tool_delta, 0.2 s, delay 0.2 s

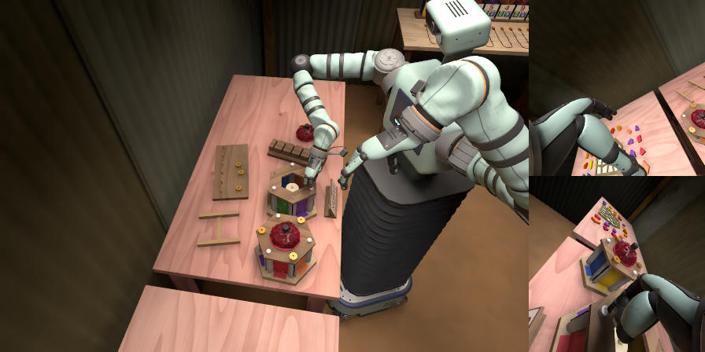R 140 952 778, 0 100 0, -61 0 -79, 0, tips 18 37 67, 14 42 105, 5 36 62. L 173 459 393, 0 100 0, 97 0 24, 81, tips 13 10 103, 18 -89 104, 3 -90 105. Base. Camera 1987, -3 76 66, 100 3 0

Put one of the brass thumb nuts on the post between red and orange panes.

R499500480500500500500t501500501i500498499m500501500 L500499500500500500500 B500500500
